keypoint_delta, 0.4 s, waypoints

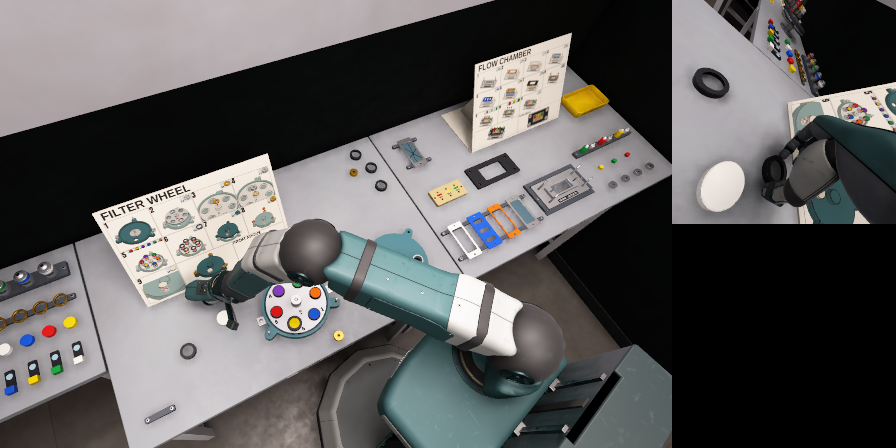R -248 1078 343, 2 98 19, -99 0 11, 25, tips 15 18 125, 15 74 126, 6 44 74. Base. Camera 1943, 8 88 47, 100 -9 0

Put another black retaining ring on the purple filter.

R501499500482501502518501497t500508499i500491499m500500499 B500500500
